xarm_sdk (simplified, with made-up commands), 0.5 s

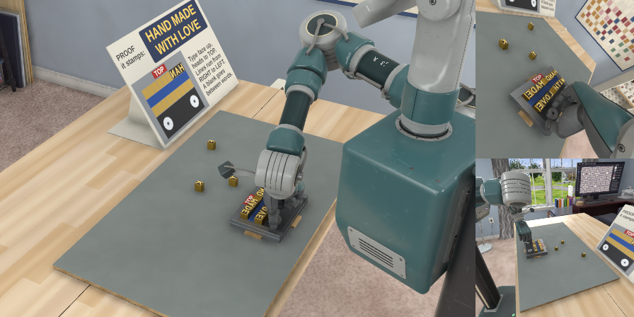R 350 -18 50, -1 2 -100, 54 -84 -2, 16, tips 14 25 124, 15 68 125, 7 44 73, -10 40 65, -21 39 59. Camera -283 707 885, 59 -57 -58, -70 -72 0
arm.set_servo_cartesian([349.6, -17.9, 50.1, -178.6, -0.3, 32.7])
arm.set_gripper_position(142)
arm.move_thumb(14.1, 24.9, 124.3)
arm.move_index(15.5, 68.2, 125.0)
arm.move_middle(6.7, 43.7, 73.3)
arm.move_ring(-9.6, 39.7, 64.7)
arm.move_little(-21.3, 39.4, 58.6)

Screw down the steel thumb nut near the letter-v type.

arm.set_servo_cartesian([348.7, -18.4, 51.3, -178.3, -0.6, 57.3])
arm.set_gripper_position(66)
arm.move_thumb(15.3, 29.9, 124.3)
arm.move_index(15.3, 59.9, 125.0)
arm.move_middle(5.9, 43.7, 74.1)
arm.move_little(-21.1, 39.5, 58.6)
